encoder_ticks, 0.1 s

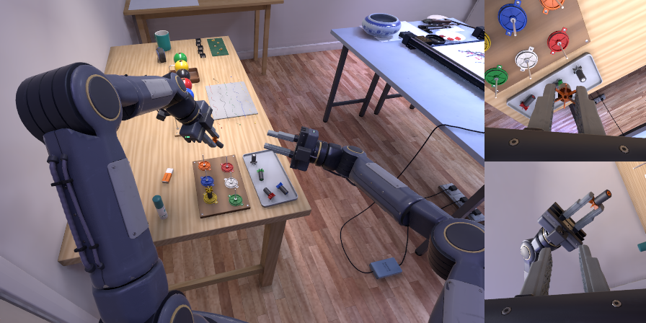R joints 2 87 50 50 31 58 0, 580 211 219, -17 98 10, -36 3 -93, 29. L joints 21 28 -4 82 11 49 63, 554 383 174, 36 -27 -89, 93 18 32, 21. Torso joints 508. Camera 46 37 722, 62 30 -73, 44 -90 0
2072,3035,2612,2611,2402,2712,2049,29,2293,2365,1998,2986,2172,2611,2764,21,508

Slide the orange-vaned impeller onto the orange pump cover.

2072,3035,2612,2611,2402,2713,2049,29,2219,2400,1934,2941,2056,2637,2834,0,508
